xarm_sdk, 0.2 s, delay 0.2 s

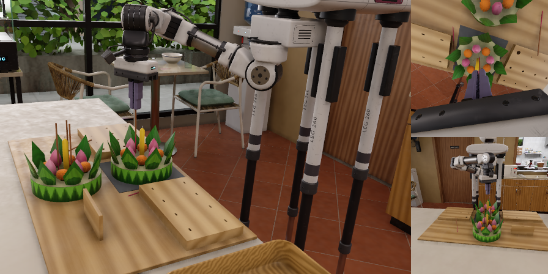R 701 34 213, 0 0 -100, 47 -88 0, 3. Base. Camera 1108 1036 517, -50 -79 -34, -85 52 6
arm.set_servo_cartesian([701.0, 34.1, 212.5, -180.0, -0.1, 28.3])
arm.set_gripper_position(21)
base.move(0.0, 0.0, 0.0)

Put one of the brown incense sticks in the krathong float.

arm.set_servo_cartesian([702.2, 35.6, 203.1, -180.1, -0.6, 28.3])
arm.set_gripper_position(0)
base.move(-0.2, -0.1, 0.0)
